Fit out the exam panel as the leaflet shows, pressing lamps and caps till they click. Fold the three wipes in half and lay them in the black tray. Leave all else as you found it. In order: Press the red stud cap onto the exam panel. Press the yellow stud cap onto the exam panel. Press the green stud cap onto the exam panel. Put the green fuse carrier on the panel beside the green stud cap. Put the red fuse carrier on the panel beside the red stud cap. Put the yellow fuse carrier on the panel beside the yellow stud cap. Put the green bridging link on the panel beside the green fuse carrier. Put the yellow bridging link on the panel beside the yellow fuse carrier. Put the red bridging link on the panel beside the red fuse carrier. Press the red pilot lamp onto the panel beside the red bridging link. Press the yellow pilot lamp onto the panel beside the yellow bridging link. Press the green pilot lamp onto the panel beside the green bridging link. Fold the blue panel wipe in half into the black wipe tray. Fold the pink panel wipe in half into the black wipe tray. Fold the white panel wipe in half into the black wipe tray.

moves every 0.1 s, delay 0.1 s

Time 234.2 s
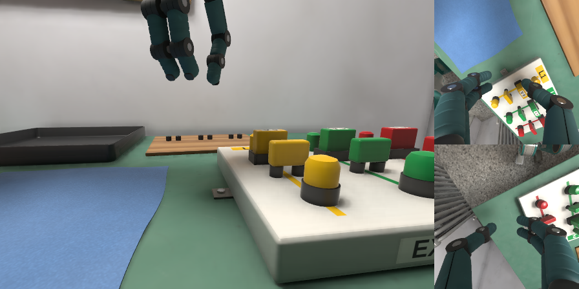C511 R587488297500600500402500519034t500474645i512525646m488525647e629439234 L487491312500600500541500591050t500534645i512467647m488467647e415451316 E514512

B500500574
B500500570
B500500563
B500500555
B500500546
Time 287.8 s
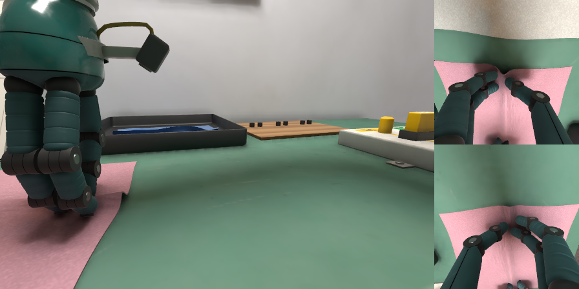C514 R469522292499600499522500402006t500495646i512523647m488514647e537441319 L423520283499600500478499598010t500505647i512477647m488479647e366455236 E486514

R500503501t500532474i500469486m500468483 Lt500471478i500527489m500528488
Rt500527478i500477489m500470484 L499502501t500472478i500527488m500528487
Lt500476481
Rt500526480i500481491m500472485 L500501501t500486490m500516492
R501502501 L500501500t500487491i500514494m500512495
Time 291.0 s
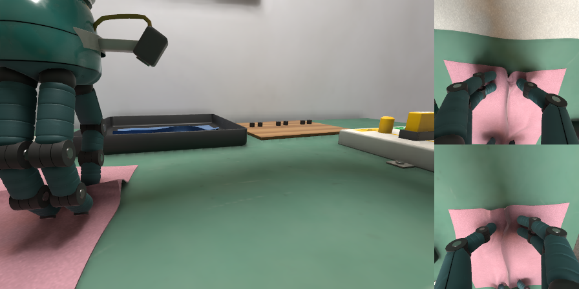C514 R469521291499600499522500402035t500474645i512526647m488526647e537441319 L423520283500600501478499598033t500526645i512475647m488475647e366455236 E486514

R500506499 L500505500
R500505499 L500504500
R500504500 Lt500501500
hold
R500503500 L500503501
L500502501m500499500
R500502500
Ri500500501 Li500500501
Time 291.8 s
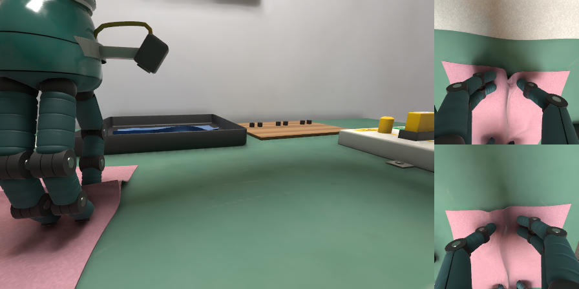C514 R469522291499600500522500402035t500473645i512525647m488525647e537441319 L423520283499600500478500598034t500526645i512475646m488475646e366456236 E486514

Li500500501
Lt500501501
Rt500501501
Rt500505500i500495500m500495500 Lt500496500i500505500m500504500
R500503500 Lt500495500
Rt500506500i500494500m500494500 L500502500t500495500m500504500
R500503500t500501500i500498500m500494500 Lt500495500i500501500m500504500
Rm500495500 Lt500495500m500504501
R500502500t500500499i500499499m500494500 Lt500494500m500504501
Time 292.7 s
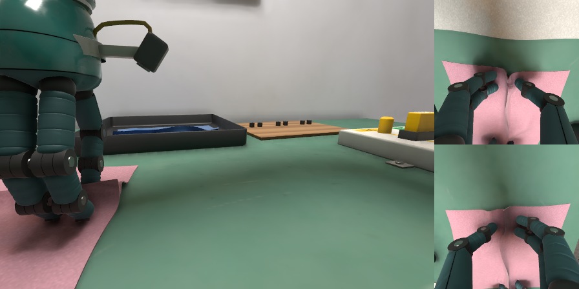C514 R469522291499600500522500402029t500475646i512524647m488518647e537441319 L423520283499600501478499598028t500522646i512475647m488480646e366455236 E486514

Rm500494499 Lt500494499m500505500
Rm500494500 Lt500499499m500506499
R500502501m500495500 Lm500507499
R500503501m500495500
Rm500494500 Lm500505500
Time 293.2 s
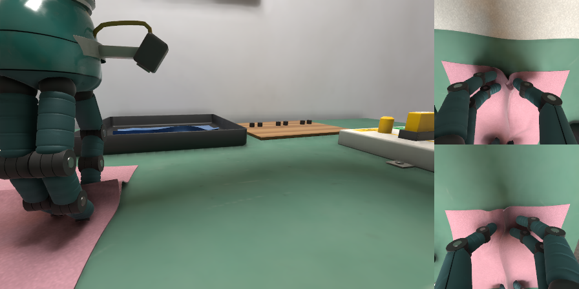C514 R469522291499600499522500402026t500475645i512524647m488512647e537441319 L423520283499600501478499598023t500520645i512476647m488484647e366455236 E486514

Rm500498499 Lm500505500
R500502501t500515495i500489497m500488495 Lm500505500
Rt500528488i500478492m500479489 Li500499500m500506500
R500502501t500535481i500472488m500473485 Lt500487495i500510497m500511495
Rt500526485i500478490m500478488 Lt500474488i500521493m500521490
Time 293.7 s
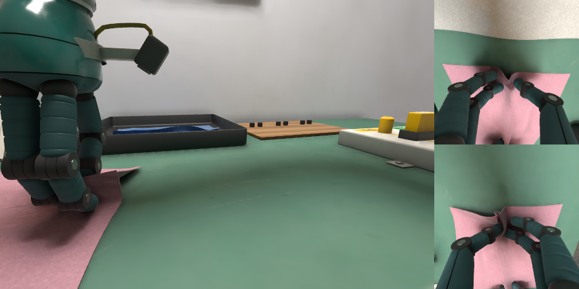C514 R469522291499600499522499402000t500491640i512506640m488501643e537442319 L423520283500600500478500598017t500518645i512478646m488490647e366455236 E486514

R500502501t500522488i500487495 Lt500466480i500529488m500527484
R500502500m500478488 Lt500474484i500523490m500522487
R500503500i500487495m500477488 L500501500m500523487
Rt500522487i500487494m500476487 L500502500t500475485i500516493
Rt500523486i500486493 L500503500
Lm500524487
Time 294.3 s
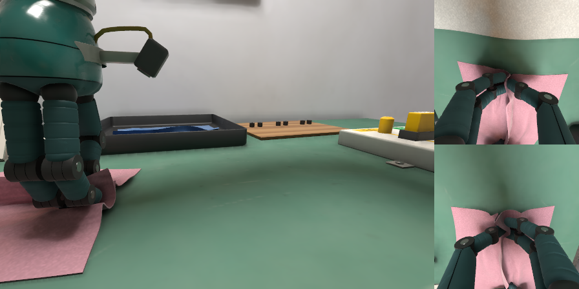C514 R469523291499600499522500402000t500492640i512504641m488501644e537442319 L423521284499600501478499598000t500508641i512491643m488495644e366456236 E486514

Rt500524486m500476486 Li500517492
Lt500475484
hold
Ri500485493m500475486 Lt500474484
Rt500524485i500485492
R500502500
Rt500525485i500485492
Rm500475485
Lm500525486
Rt500525484m500474485 L500502500
hold
hold
Ri500484491
L500503500
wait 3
L500502500
hold
hold
L500500500t500477486i500515493m500521488
L500498500t500491496i500504499m500507496
L499496501t500508503i500492503m500489501
L499494502t500515504i500487504m500483502
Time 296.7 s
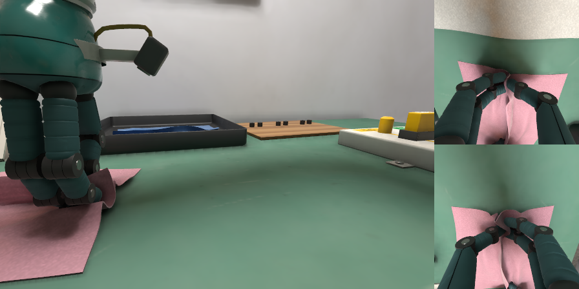C514 R469522291499600499522500402000t500492641i512504642m488501645e537442319 L423520284500600501478499598000t500508642i512490643m488495645e366455236 E486514

L499495503t500517504i500487503m500481502
L499497504t500511502i500492501m500489501
L499499504t500503500i500497500
L499500504
L499500504t500499500
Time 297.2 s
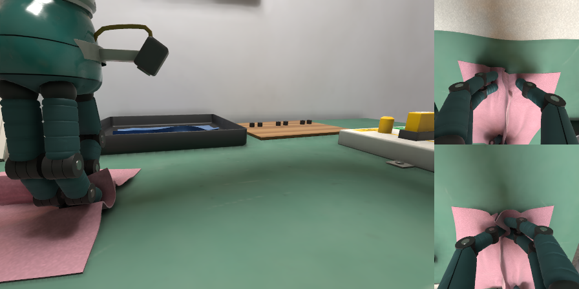C514 R469522291499600499522500402000t500492641i512504642m488501645e537442319 L423518285500600501478499598029t500524645i512478646m488477646e366455236 E486514

L499500504m500501500
hold
L500501502
hold
hold
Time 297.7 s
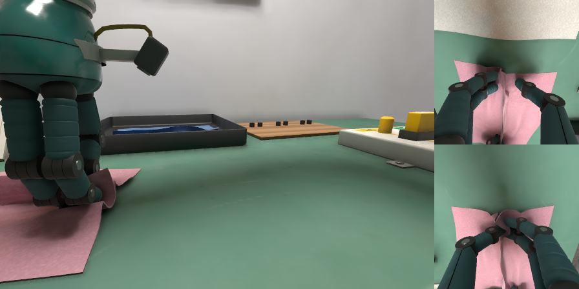C514 R469522291499600499522500402000t500492641i512504642m488501645e537442319 L422519287499600501478499598028t500523645i512478646m488478646e366456237 E486514

L500500500
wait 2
L501502501
L502505501
L503506501
L503506501
L502505500
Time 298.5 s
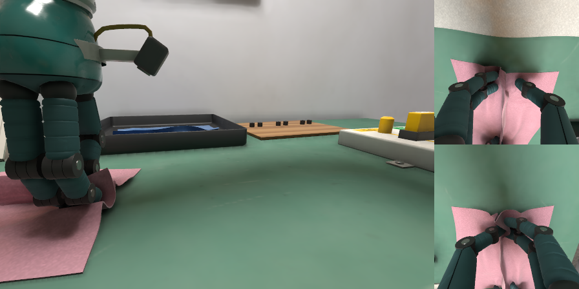C514 R469522291499600499522500402000t500492641i512504642m488501645e537442319 L423520287499600501478499598028t500523645i512478646m488478646e367457239 E486514

L501504500
hold
Li500501501
L501503500m500499501
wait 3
L501503500t500495500i500505500m500505500
L501503499
L502503498i500505500
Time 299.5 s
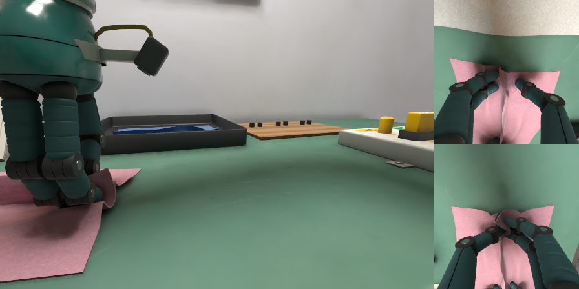C514 R469522291499600500522500402000t500492641i512504642m488501645e537442319 L424520287499600501478499597027t500523646i512478647m488479647e367457239 E486514

L501503498t500499500i500506500m500505500
L501503497m500505500
L501503497i500506500m500505500
L501503497i500506500m500505500
L501503497i500506499m500505500
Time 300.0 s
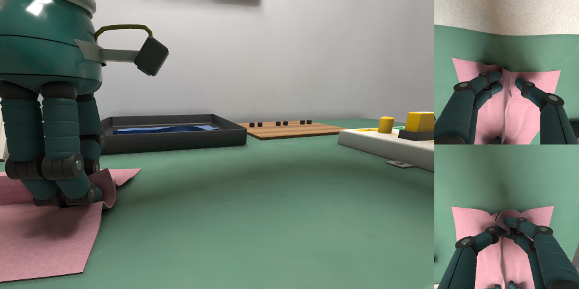C514 R469522291499600499522500402000t500492641i512504642m488501645e537442319 L424520286499600501478499598021t500523646i512484647m488487647e366457238 E486514

L501503497i500506499m500505500
L501503497i500506500m500505500
L501503496i500505500m500505500
L501503496i500505500m500505500
L501503497t500497499i500506500m500506500
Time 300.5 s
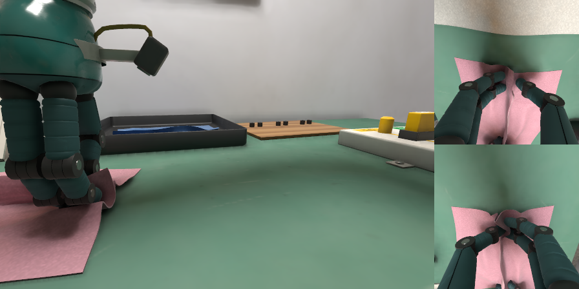C514 R469522291499600499522500402000t500492641i512504642m488501645e537442319 L424520285499600502478498597015t500524646i512491647m488494647e366456238 E486514

Li500506500m500506500
L500503498i500506500
Li500504499m500501499
Lt500484494i500511494m500511494
Lt500471487i500521488m500520488
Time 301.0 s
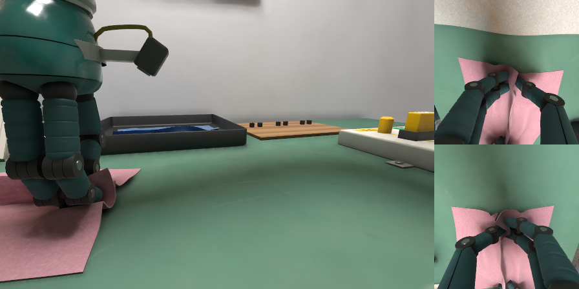C514 R469522291499600500522500402000t500492641i512504642m488501645e537442319 L425520284499600501478499598008t500523646i512496647m488499647e366456238 E486514

Lt500463479i500527483m500526483
Lt500469482
Li500520487
L499502500
L499503500
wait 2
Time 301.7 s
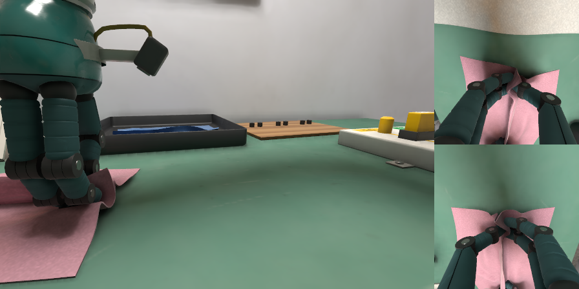C514 R469522291499600500522500402000t500492641i512504642m488501645e537442319 L425521284499600501478499598000t500514643i512503643m488503644e366457237 E486514

hold
R500501500 L500501500
R500499501 L500499500
R500498501 L500498500
R500497500t500526484m500474484 L500497500
R500494500 L500495500
R501492500 L500492500
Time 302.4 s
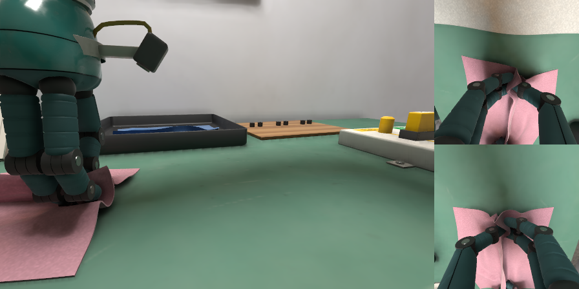C514 R469521291499600499522500402000t500492641i512504642m488500645e537441319 L425520284499600501478499598000t500514643i512503643m488503644e366456237 E486514

R501489500 L500489500
R500486500 L500486501
R500483500 L500483500
R501481500 L500481499
R501477501 L501478499
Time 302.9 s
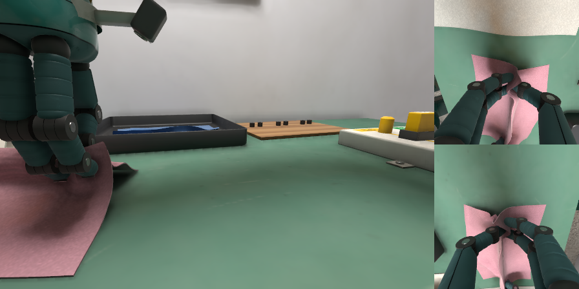C514 R469514291499600499522500402000t500492642i512504642m488501645e539437318 L425512284500600501478499598000t500514643i512504643m488503644e367453237 E486514

R501475502500499500500 L502476499499499500500
R501474503 L502474499
R502472504500499500500 L503472498
R503471505500498499500 L505472499500499500500
R505472507 L507473502
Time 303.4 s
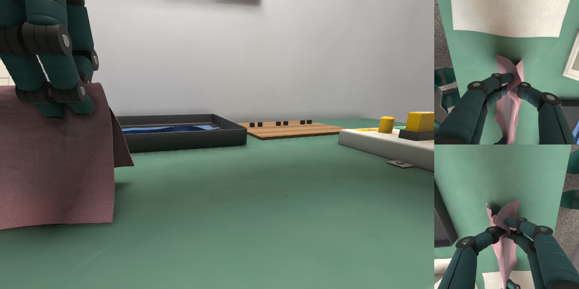C514 R470499293499600500523500403000t500492642i512504642m488501645e542431316 L426498283500600500477500597000t500514643i512504643m488503644e368449238 E486514

R510477511501499500500 L511477508500499500500e508492517
R514483516502500501500 L515482514501499500500e510493522
R518489519502500500500e522493499 L518488519502500500500
R520492521502500500500 L519493521503500501500
R520494521503500500500 L520495521503500501500
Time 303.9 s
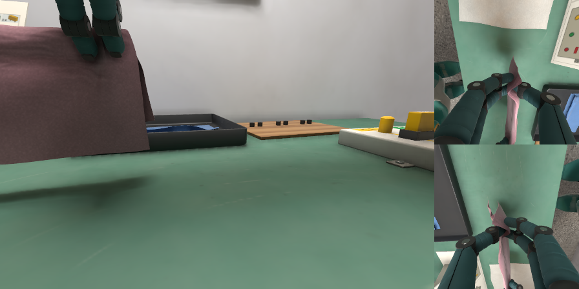C514 R477489301500600502524502403000t500492642i512504642m488501645e553427315 L434488290499600502476498597000t500514643i512504643m488503644e374446251 E486514

R520496521503500500500 L520496521502500500500
R520496521503500501500 L519495522502500500500
R520495521503500501500 L519495522503500501500
R521494521 L520495521503500501500
R520495521502500500500 L520495521503500501500
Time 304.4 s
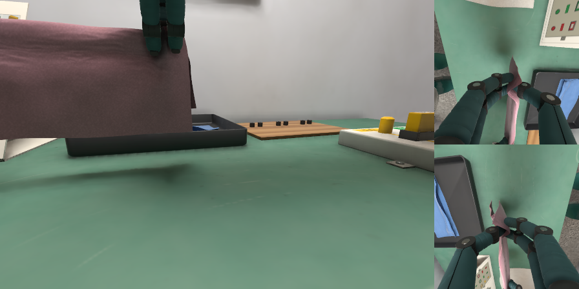C514 R488486313498600508524508403000t500492642i512504642m488501645e566428315 L445485302498600507476493597000t500514643i512504643m488503644e383446265 E486514

R519496522503500500500 L518496522503500500500
R518496523503500500500 L516497524503500500500
R513497525504500501500 L512498526504500501500
R508498528505500501500 L507499527505500501500
R503500529505500501500 L501500528505500501500
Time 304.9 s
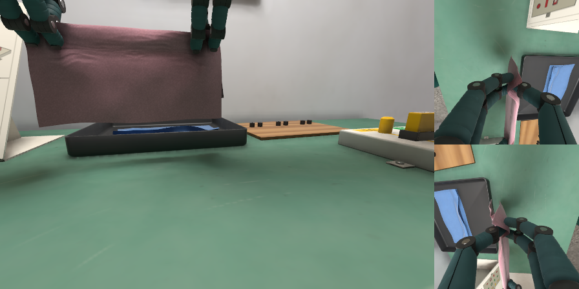C514 R496484326497599513524514404000t500492642i512504642m488501645e574430315 L453483315497599513476487596000t500514643i512504643m488503644e392445274 E486514

R499501529505500501500e500502501 L497501529505500501500
R497502529505500501500e497501501 L495502529506500501500
R497502529506500501500e496502502 L495502529506500502500e505499504
R497502529506501501500e496504503 L495502529506500502500
R497502529505501501500e496504503 L495502529506500501500
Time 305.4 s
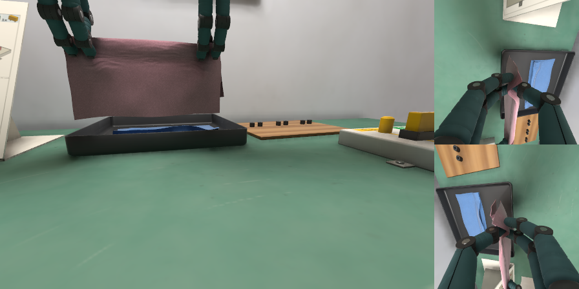C514 R495485342495597522524523406000t500492642i512504642m488501645e573432316 L452484331494597522476477595000t500514643i512504643m488503644e396446277 E486514

R497502529505500501500e495504503 L495503529505500501500
R497502530506500501500e494504503 L494502529505500501500
R497502530506500501500m500473483e495505503 L495502529506500501500
R497502529505500501500e494505503 L495502529506500502500
R497502529505500502500e494504503 L494503529505500502500
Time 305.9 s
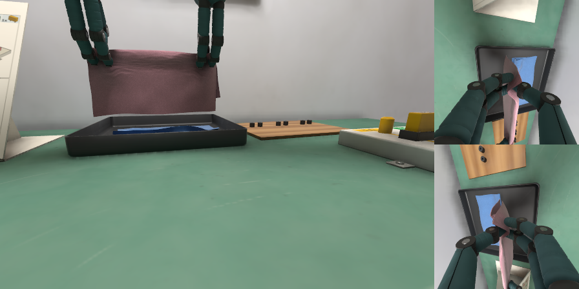C514 R493486357493595531524531408000t500492641i512504642m488501645e570434317 L450485345493595530477469592000t500514643i512503643m488503644e399447280 E486514

R497502530506501502500 L494503529505500501500
R497502530506501501500 L494502529506499501500
R497504529506500501500 L494503528506499501500
R497504529506500501500 L494504528506500501500i500520487
R497505528505501501500 L493506527505500502500
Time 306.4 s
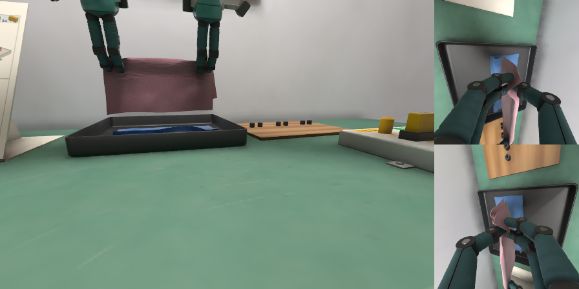C514 R491487373490591540523541412000t500492641i512504642m488501646e566437319 L448486361490592539477460589000t500513643i512503643m488503644e405449284 E486514

R496507526504501501500 L492508525504500502500
R496509524503500501500 L492509524503500501500
R496509522503500501500 L492509521503499500500
R497508519 L493509518503499500500m500524484
R498507516502501500500 L494508515502500501500
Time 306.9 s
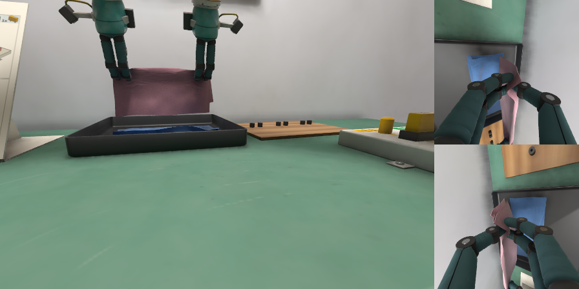C514 R488491387489588546522547415000t500492641i512504642m488501646e559442321 L445491376489588545478453586000t500513643i512503643m488503645e412453288 E486514

R498506513502501500500 L494506513502500501500
R499505511502500501500 L494505510
R499504508 L495504507
R499502506501501500500 L495503505501499500500
R500501504501501500500 L496502504
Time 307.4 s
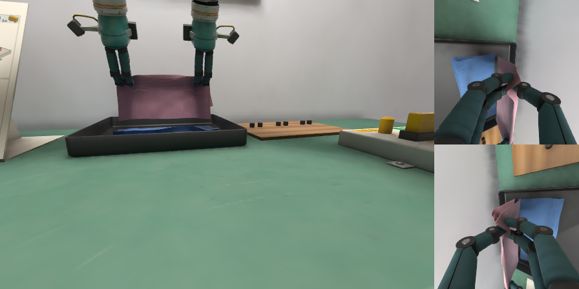C514 R486493393488587548522549416000t500492641i512504642m488501646e555445322 L444493382488587547479451585000t500513643i512503643m488503645e415454290 E486514

hold
R501501501
R501500501
hold
hold
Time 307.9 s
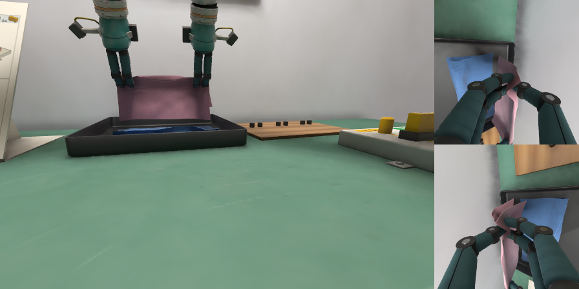C514 R486494394488587549521550416000t500492641i512504642m488501646e555445322 L444494383488587548479451584000t500513643i512503643m488503645e415454290 E486514

hold
hold
hold
hold
hold
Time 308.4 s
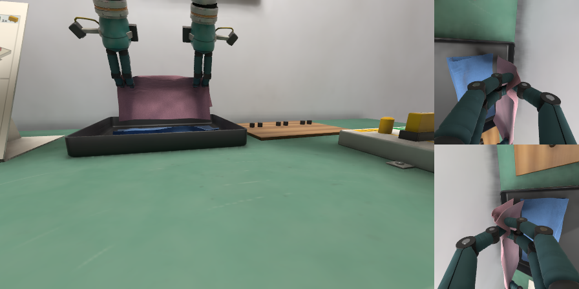C514 R486494394488587549521550416000t500492641i512504642m488501646e555445322 L444494383488587548479451584000t500513643i512503643m488503645e415454290 E486514

hold
hold
hold
hold
hold
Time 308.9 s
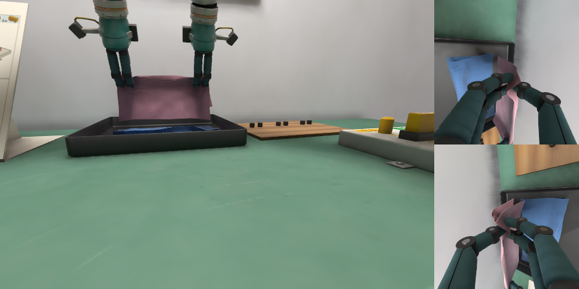C514 R486494394488587549521550416000t500492641i512504642m488501646e555445322 L444494383488587548479451584000t500513643i512503643m488503645e415454290 E486514

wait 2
L499500500
R500500500 L500501499
R500502499 L500502498
R500503497 L499503496
R501505495 L499505494501500500500
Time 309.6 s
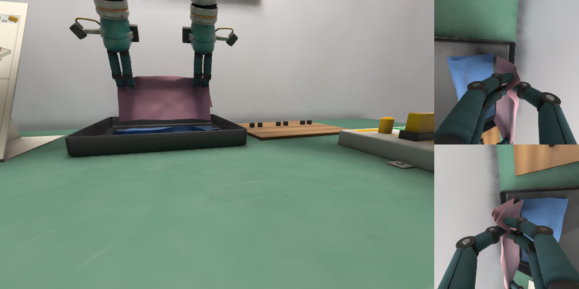C514 R486494393488587549521550416000t500492641i512504642m488501646e555445322 L444494382488587548479451584000t500513643i512503643m488503645e414455290 E486514

R502506493 L500507493
R502508492 L501508491
R502509490 L501508490
R502509489 L501508489
R503508489 L501508488
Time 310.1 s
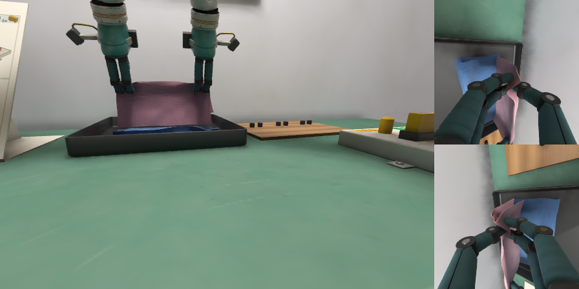C514 R487498389488587549521550416000t500492641i512504642m488501646e560446322 L445498377488586549479450584000t500513643i512503643m488503645e409457288 E486514

R503507488499501500500 L502507488499500500500
R503507487498501500500 L502506487498500500500
R503507487498500499500e506496498 L502506487
R503506487 L502506487498500499500
R503506487498500500500 L502507487
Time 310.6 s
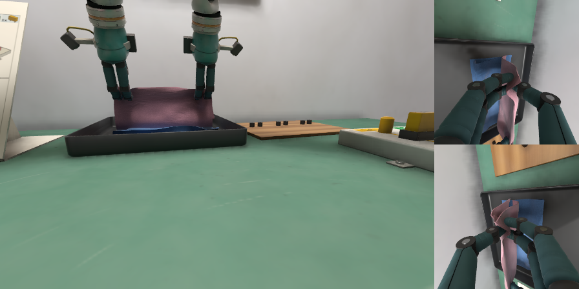C514 R488502382489588547521548415000t500492641i512504642m488501646e563444322 L447502370488588547479452585000t500513643i512503643m488503645e405458286 E486514

R503507488 L503507488
R503508488498500499500 L502508488498500500500
R503508488497500499500 L502508488497500499500
R503508489 L502508489497500499500
R503509489498500500500 L502508489497499499500
